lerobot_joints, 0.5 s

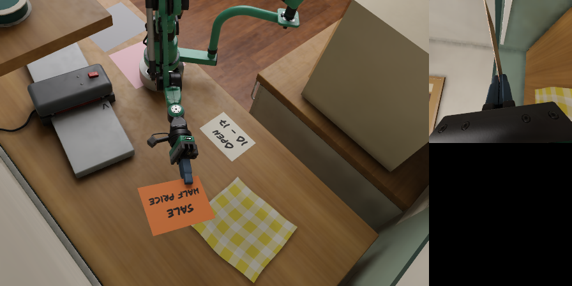R joints -13 30 150 -88 -1 -19, 467 109 203, 97 24 0, 7 -29 -95, 0. Camera 814 81 947, -52 10 -85, -4 99 14
{"j1.pos": -12.8, "j2.pos": 30.3, "j3.pos": 150.1, "j4.pos": -88.0, "j5.pos": -0.8, "j6.pos": -19.5, "grip.pos": 0}

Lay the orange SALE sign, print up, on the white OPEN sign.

{"j1.pos": -13.0, "j2.pos": 28.9, "j3.pos": 149.6, "j4.pos": -100.1, "j5.pos": -20.4, "j6.pos": -16.2, "grip.pos": 0}
